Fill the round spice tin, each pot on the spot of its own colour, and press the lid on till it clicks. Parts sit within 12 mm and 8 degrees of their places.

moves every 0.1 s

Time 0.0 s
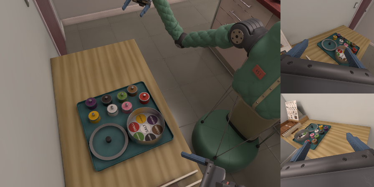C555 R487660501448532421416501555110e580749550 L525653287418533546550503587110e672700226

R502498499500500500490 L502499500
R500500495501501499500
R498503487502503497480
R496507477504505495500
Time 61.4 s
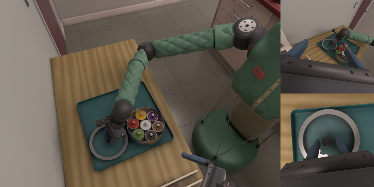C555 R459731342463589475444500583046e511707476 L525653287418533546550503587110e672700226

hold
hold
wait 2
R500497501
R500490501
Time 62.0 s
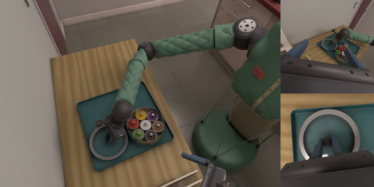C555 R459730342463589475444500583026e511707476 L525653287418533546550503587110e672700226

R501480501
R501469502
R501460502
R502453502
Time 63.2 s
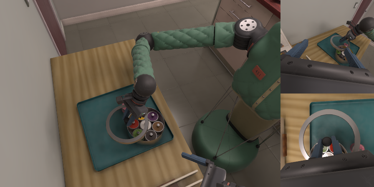C555 R484699351463589474442500581026e509696485 L525653287418533546550503587110e672700226

R543515518500498499500
R537520515
R530521512500499500500
R522519508
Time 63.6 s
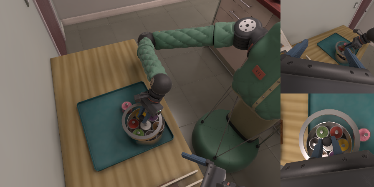C555 R502708358464589473440500580026e512701491 L525653287418533546550503587110e672700226

R513513506
R506507504
hold
R501499501
hold
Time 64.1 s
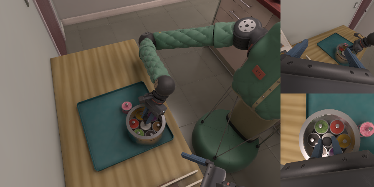C555 R505712360464589473440500580026e513703493 L525653287418533546550503587110e672700226

R501499501
R501501501
R501505500
R501509500
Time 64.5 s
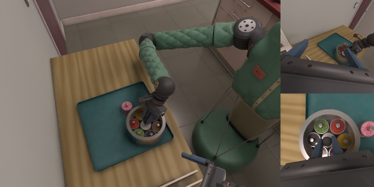C555 R505714359464589473440500580026e513704493 L525653287418533546550503587110e672700226

R501510501
R501508502
R501505501
hold
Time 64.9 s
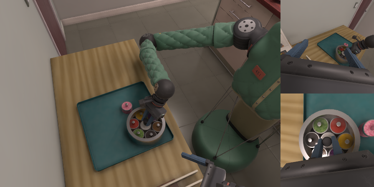C555 R506717360464589473440500580026e514706494 L525653287418533546550503587110e672700226

R501500501
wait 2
R500504501
R500508501
R500511501
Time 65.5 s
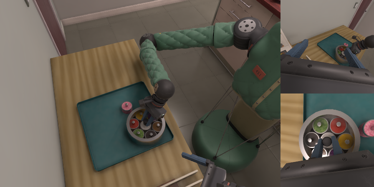C555 R505718359464589473440500580026e514706494 L525653287418532546550503587110e672700226

R500513500
R500516500
R500518500
hold
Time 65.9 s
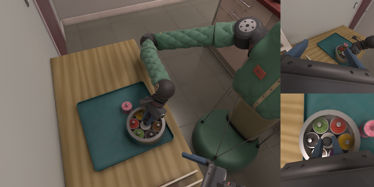C555 R505718359463588472440500580026e514707494 L525653287418532546550503587110e672700226

hold
R500513501
R500508501
R501504501
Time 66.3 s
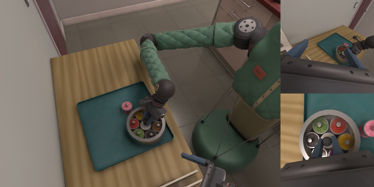C555 R505718359463588472440500580026e514707495 L525653287418533546550503587110e671700226

R501500501
R501498501
R501497501
hold
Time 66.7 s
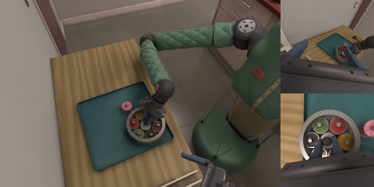C555 R505718359463589472440500580026e514707494 L525653287418533546550503587110e672700226

hold
hold
hold
R501498501500500500500
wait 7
R501499501500500500512
hold
hold
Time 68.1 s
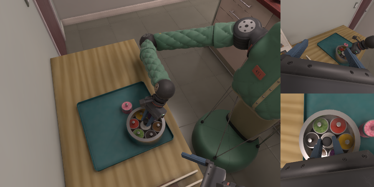C555 R506718359463589472440500580038e514707494 L525653287418533546550503587110e672700226

hold
R501497502
R504489504501500499500
R508479507
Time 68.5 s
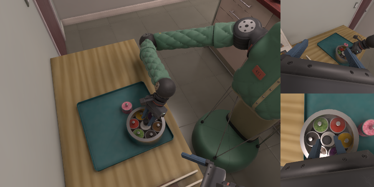C555 R507715360464589473440500580038e514706494 L525653287418533546550503587110e672700226

R512469510
R515463513
R516461513
R515464512e495483499
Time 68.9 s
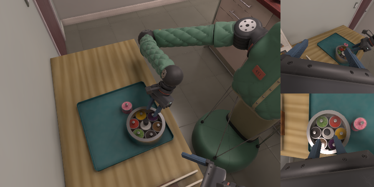C555 R513700365464589473440500580038e512699494 L525653287418532546550503587110e672700226

R512472510e495477503
R509480508e496475505
R504490505e498485504
R501497502500499499500
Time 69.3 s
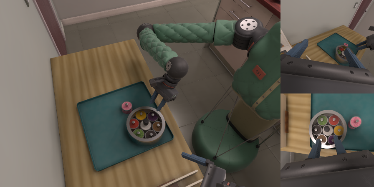C555 R516693368464589473440500580038e510690496 L525653287418533546550503587110e672700226

hold
hold
hold
hold
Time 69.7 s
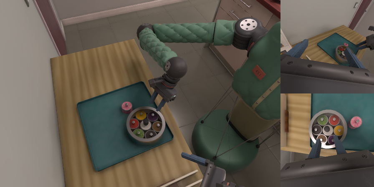C555 R516693367465589473439500579038e510690497 L525653287418533546550503587110e672700226

R501498501
hold
hold
hold
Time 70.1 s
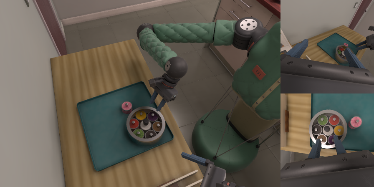C555 R516693367465589473439500579038e510690497 L525653287418533546550503587110e672700226

done
